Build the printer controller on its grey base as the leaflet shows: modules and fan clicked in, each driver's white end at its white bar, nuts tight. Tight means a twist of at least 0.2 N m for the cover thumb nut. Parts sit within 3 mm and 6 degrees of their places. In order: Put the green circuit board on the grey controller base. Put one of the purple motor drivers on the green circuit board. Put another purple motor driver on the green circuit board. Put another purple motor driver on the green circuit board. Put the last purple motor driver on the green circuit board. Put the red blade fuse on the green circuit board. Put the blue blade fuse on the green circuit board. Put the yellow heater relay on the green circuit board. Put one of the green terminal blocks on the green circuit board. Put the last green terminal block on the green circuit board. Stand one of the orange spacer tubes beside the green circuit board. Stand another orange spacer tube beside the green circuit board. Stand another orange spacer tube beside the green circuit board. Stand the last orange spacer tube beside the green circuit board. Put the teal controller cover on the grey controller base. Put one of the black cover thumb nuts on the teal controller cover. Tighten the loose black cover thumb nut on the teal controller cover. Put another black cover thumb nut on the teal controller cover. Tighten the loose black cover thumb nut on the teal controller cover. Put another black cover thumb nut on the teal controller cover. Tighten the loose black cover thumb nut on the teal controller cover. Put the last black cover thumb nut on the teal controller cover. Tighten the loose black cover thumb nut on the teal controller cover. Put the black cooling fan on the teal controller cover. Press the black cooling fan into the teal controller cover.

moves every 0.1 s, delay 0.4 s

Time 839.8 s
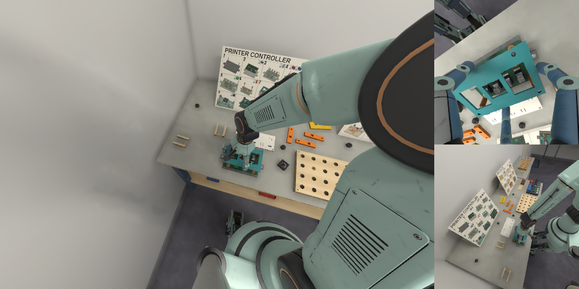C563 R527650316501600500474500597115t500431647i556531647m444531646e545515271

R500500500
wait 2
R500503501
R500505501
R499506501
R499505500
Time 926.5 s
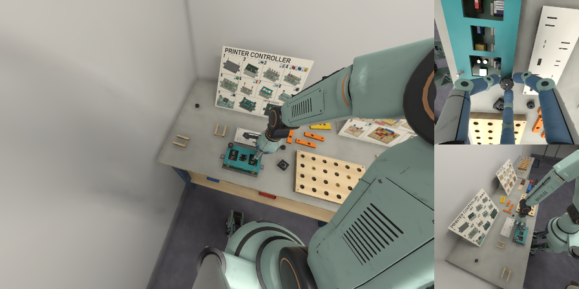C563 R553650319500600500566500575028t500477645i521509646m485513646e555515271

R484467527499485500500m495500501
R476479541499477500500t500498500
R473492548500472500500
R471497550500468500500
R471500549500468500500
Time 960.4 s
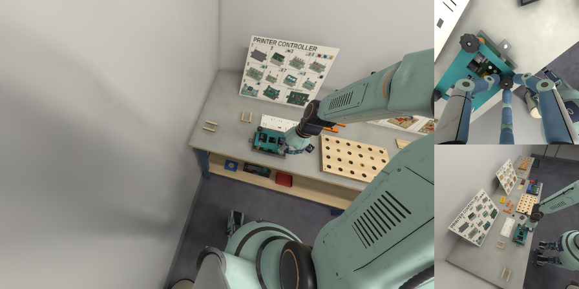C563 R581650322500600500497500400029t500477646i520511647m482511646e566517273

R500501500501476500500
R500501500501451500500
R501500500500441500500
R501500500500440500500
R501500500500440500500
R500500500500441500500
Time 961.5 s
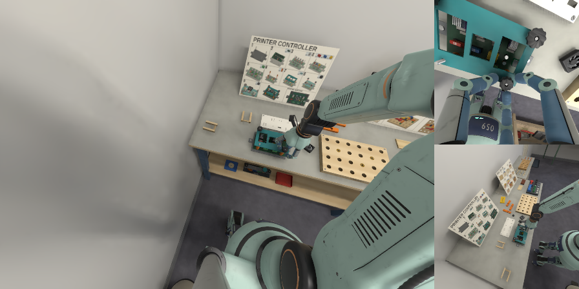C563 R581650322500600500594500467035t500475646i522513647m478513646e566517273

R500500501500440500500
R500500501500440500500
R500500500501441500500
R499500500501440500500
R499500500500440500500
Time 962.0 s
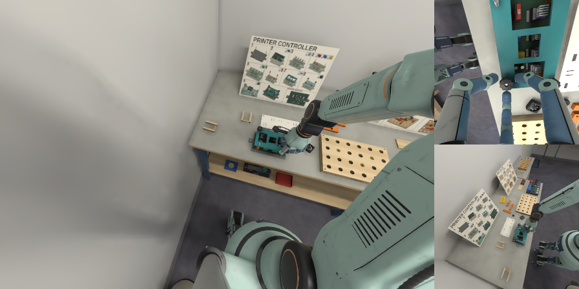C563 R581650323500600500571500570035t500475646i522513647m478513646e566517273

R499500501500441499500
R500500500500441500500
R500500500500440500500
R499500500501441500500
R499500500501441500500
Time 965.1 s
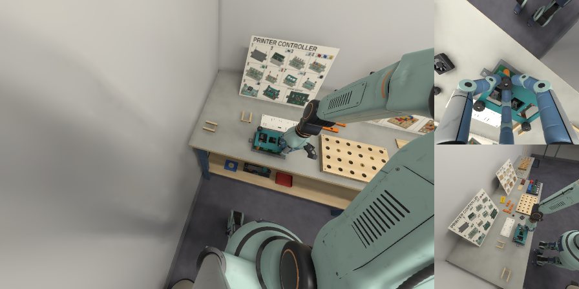C563 R581650323500600500404500528020t500480647i516509647m485508646e566518274

R500500499499560500500
R500500499500560500500
R500500499500559500500
R500500499500560500500
R500500499500559500500
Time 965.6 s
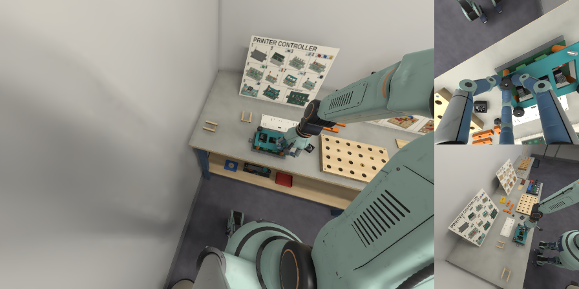C563 R581650323500600500484500599020t500481646i516509647m485509646e566518274

R500500499500560501500
R499500499500561501500
R499500499499559500500
R499500499499559500500t500508496i486493493
R499500500500559500500
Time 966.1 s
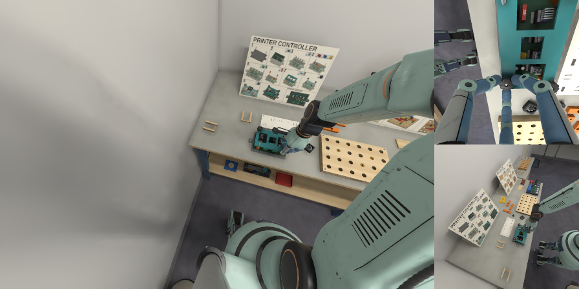C563 R581650323500600500582500558020t500481646i515509647m485509646e566517273

R499500500500559500500
R499500500500560500500
R499500500500559500500
R499500500500560500500
R499500500500555500500t500506498i489494495m508496497
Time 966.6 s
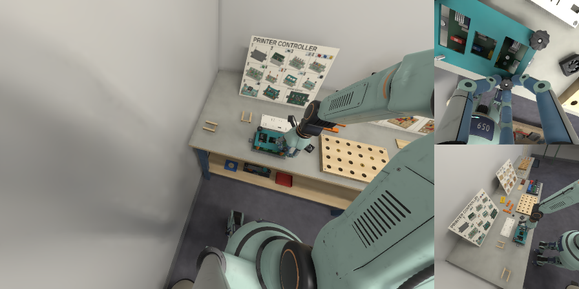C563 R581650322500600500588500452020t500481646i515510647m485509646e566517273

R499500500500534500500t500502499i496498498m503499499
R499499500500513501500t500499500i501501500m499501500
Rt500497500i503502500m497502500
R500500500t500495500i503503500m495502500
Rt500495500i505504499m494503500
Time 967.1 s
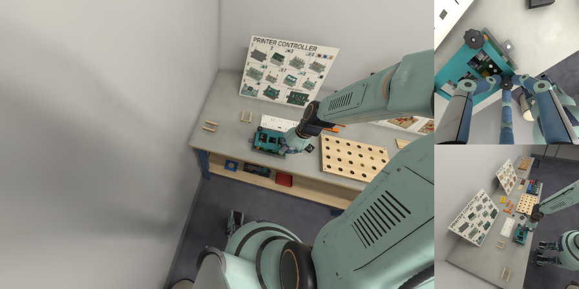C563 R581650322500600500502500400021t500480646i516509647m485508646e566517273

Rt500498500i504502499
Ri502501499
hold
hold
R500500500500475499500
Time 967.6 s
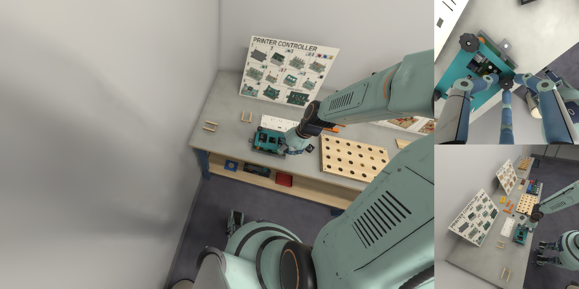C563 R580650322499600500497500400032t500475647i521513647m480511646e566517273

R501500500500450499500
R501500500500441500500i500499500
R501500500500441500500
R501500500500441500500
R500500500500441500500
R500500500501441500500
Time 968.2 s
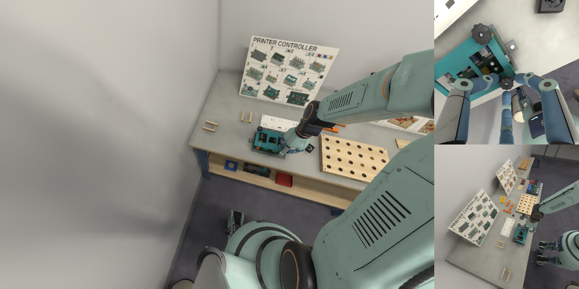C563 R581650322500600500533500406034t500475647i522513646m478512646e566517273

R500500500501441500500
R501500501500441500500
R501500501500440500500
R500500501500440500500
R500500500500440500500
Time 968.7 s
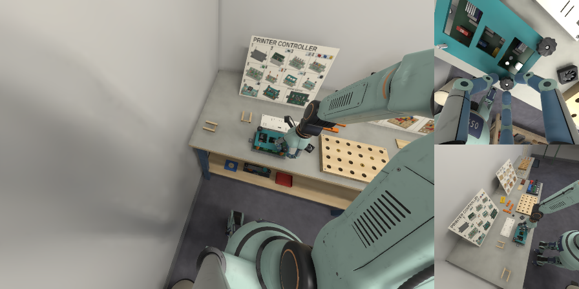C563 R581650322500600500599500489034t500475647i522512646m478512646e566517273

R500500500500441500500
R500500501500441500500
R499500501500441500500
R499500500501441500500
R499500500501441500500
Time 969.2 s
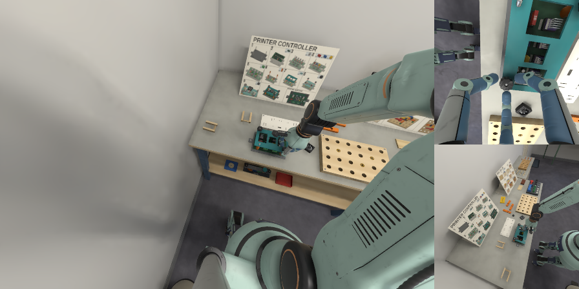C563 R581650323500600500553500585034t500475647i522512646m478512646e566517274

R500500500500440500500
R500500500500440499500
R499500500501442499500
R499500500500441500500
R499500499500441500500
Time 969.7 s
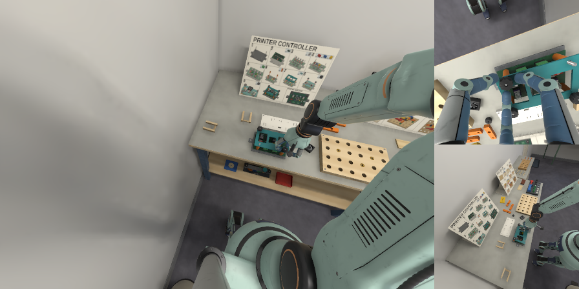C563 R581650323499600500448500585034t500475647i522512646m478512646e566517274

R500500499500441500500
R500500499501440500500
R500500500501441500500
R500500500500445500500t500505500i496498500m504498500
R500500500500465500500
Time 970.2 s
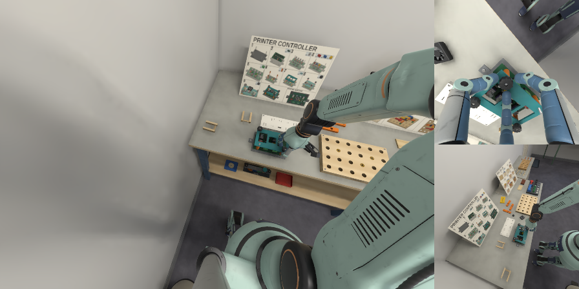C563 R580650323500600500401500490034t500475647i522512646m478512646e566517274

Rt500505500i496498500m504498500
Rt500505500i496498500m504498500
Rt500500499i496498500m504498500
Ri500501500m504497500
Rt500499500i501500500m504497500
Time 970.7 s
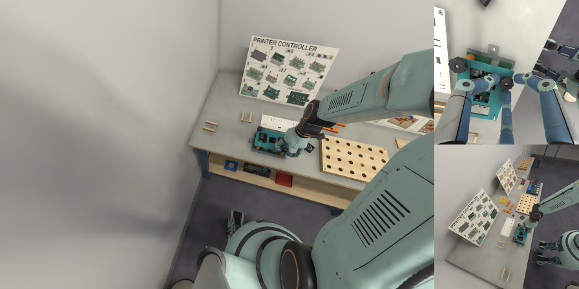C563 R580650323499600500452499412028t500479647i519511646m481511646e566517274

Rt500506498i493496497m506497497
Rt500515494i482490490m516491490
Rt500518492i477487487m520488487
R500500500500503500500t500520490i476486484m522487484
R500500500500523500500i476486485
R500500500500544500500m522487485
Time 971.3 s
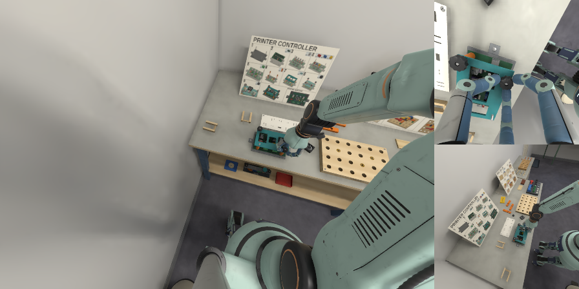C563 R580650323499600500453500412022t500480646i517510647m486508647e566517273

R500499500500553500500t500520490i475486484m523486484
R500499500499555500500t500523488i472485481m526485481
R500500500499556500500t500525486i469483478m528483478
R501500500500555500500t500526484i468482476m530482476
R500499500500556500500
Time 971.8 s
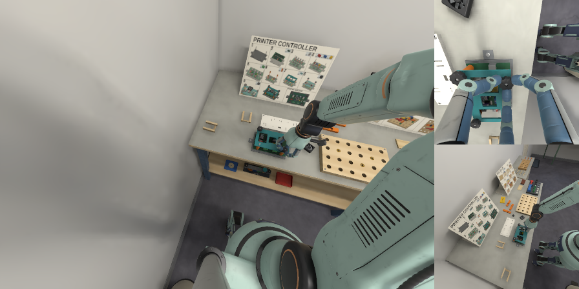C563 R580650323500600500420500439019t500481646i516509646m487508646e566517273

R500499500500557501500
R500499500500557501500
R500499500499555500500
R500499500499556500500
R500499499500556500500
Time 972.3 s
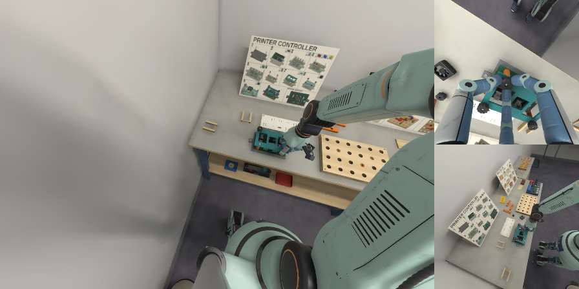C563 R581650323500600500408500539019t500482646i515509646m486508646e566518274

R500499499500556500500
R500499499500555501500
R500499499500556501500
R499499499500556500500
R499499500500556500500i466485476m528480477
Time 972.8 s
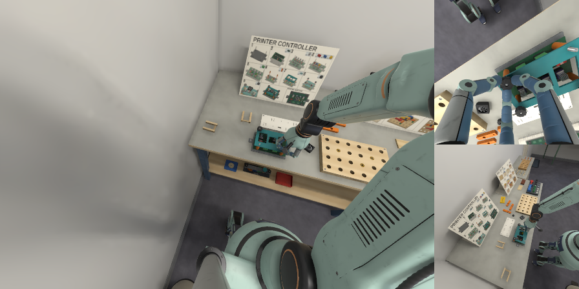C563 R581650323500600500487500599019t500482646i516509646m487508646e566518274

R499499500500552500500
R499499500500533500500t500525485i465487475m526478477
hold
Ri463488475m524475478
hold
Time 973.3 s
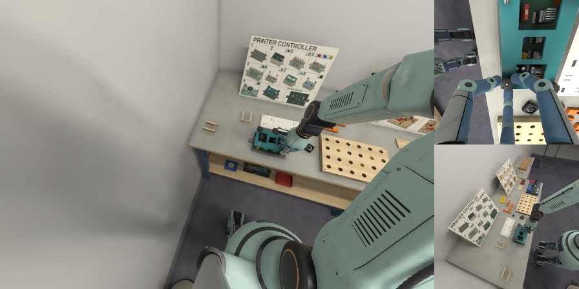C563 R581650322500600500579500561019t500482645i518507646m489511645e566518274

Rt500519490i472488483m521483484
R500499501500499500500t500507497i489497496m507493496
R500498501500497500500t500499500i501500500m499501500
Rt500497500i502502500m497501500
Rt500496500i503502500m496502500
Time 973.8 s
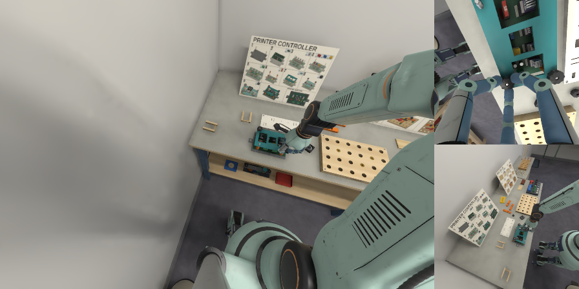C563 R581650322500600500589500545019t500483645i518506646m490511645e566517273

hold
Rt500498500i502501500
R500499501500499500500t500497500i503503500m494502500
R503490503500494500500t500497501i502504500m493500501
R508481506500488500500t500497501i501504500m493500501
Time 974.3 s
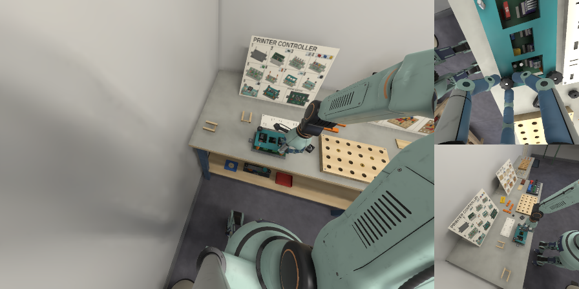C563 R581650322500600500588500548027t500478646i521508647m486514646e566517273

R519484514500475500500m495499501
R528493522500462500500t500498500
R530499525500456500500t500499500i500501500
R528501523500453500500
R525502520501454500500
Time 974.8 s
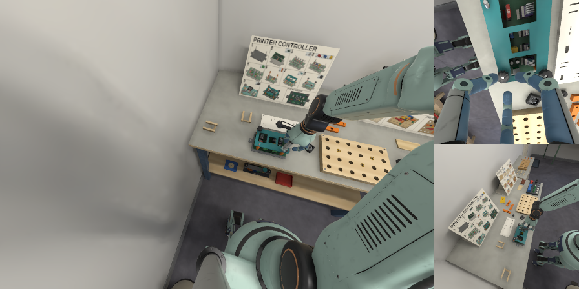C563 R584645325500600500580500560036t500474647i524512647m479514647e566516271

R525502520501453499500
R524501520501453499500
R524501519501453499500
R524502519501454499500
R525502520500454499500
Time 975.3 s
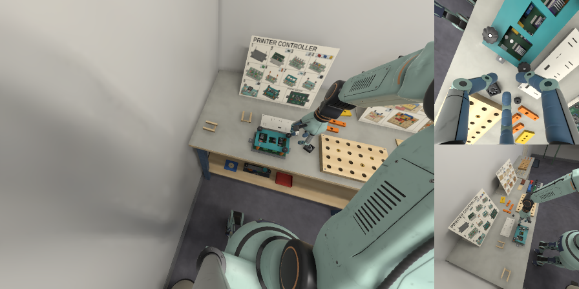C563 R599644337499600500510500600038t500473647i524513647m477514647e573522278

R526502521500453500500
R527504521501454500500
R528511522501456499500
R526517521501462499500
R516522513501476500500
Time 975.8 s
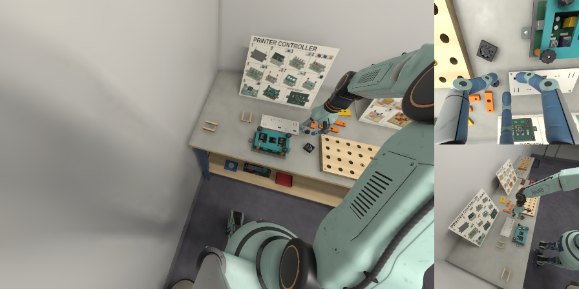C563 R613645347500600499429500571038t500473647i524513647m477514647e580530285

R506522504501491500500
R500513500
R499504500500500499500
hold
hold
